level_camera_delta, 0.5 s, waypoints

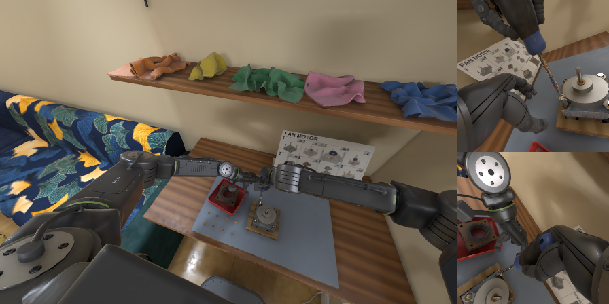R 139 508 325, 0 100 0, -6 0 100, 19, tips 11 21 104, 20 54 105, 5 50 105, -8 36 47, -18 35 43. L 118 626 367, 28 94 -18, -93 22 -29, 49, tips 13 -8 104, 20 -70 106, 5 -70 105, -8 -34 55, -18 -33 50. Base. Camera 753, 0 71 70, 100 0 0

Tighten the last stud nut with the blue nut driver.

R500500501501516500484t508521494i497485494m500497498r500499501l500500500 L500500500500500500501t500500500i500500500m500500500r500500500l500500500 B500500500
